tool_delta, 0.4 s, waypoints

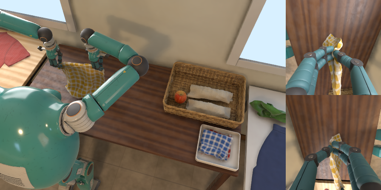R -220 1019 917, 11 99 6, -30 9 -95, 0, tips 0 -6 146, 12 4 147, -12 3 148. L -466 1055 970, 2 100 9, 28 -9 96, 0, tips 0 7 146, 12 -7 146, -12 -5 147. Base. Camera 2050, 1 81 58, 100 -2 0

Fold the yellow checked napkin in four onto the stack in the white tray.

R496467529501500500500t500510495i500493497m500491496 L500536530499500500500t500493497i500505498m500506498 B500500500
